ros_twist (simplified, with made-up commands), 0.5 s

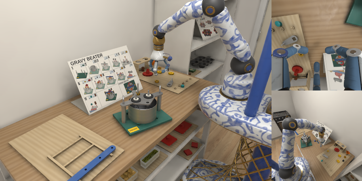R 488 129 1013, -1 0 -100, 60 80 -1, 50, tips 0 -33 134, 29 16 134, -29 16 134. Base. Camera -200 1094 1526, 59 -65 -47, -74 -67 0

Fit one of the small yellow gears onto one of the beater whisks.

twist: {linear: {x: 0.061, y: -0.218, z: -0.066}, angular: {x: 0.00, y: -0.01, z: -0.67}}
gripper: {position: 0.050}
thumb: {thumb_x: 0.000, thumb_y: 0.000, thumb_z: 0.000}
index: {index_x: 0.000, index_y: 0.000, index_z: 0.000}
middle: {middle_x: 0.000, middle_y: 0.000, middle_z: 0.000}
cmd_vel: {linear: {x: 0.000, y: 0.000}, angular: {z: 0.000}}
